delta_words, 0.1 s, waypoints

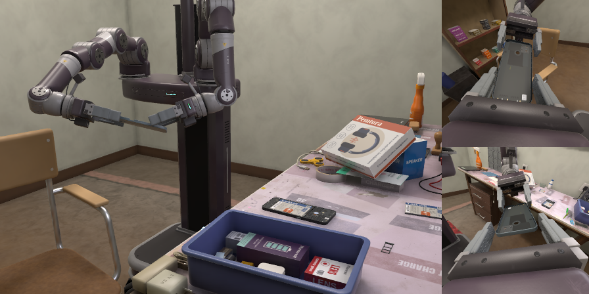R -300 255 1197, 97 26 2, 11 -35 -93, 94. L -196 267 1203, -93 30 -23, -11 36 92, 76. Camera 423, 0 28 96, 100 1 0

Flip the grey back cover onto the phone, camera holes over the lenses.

R right 9 down 4 near 1 cw 1 tipleft 1 L right 0 tipaway 0 close 4
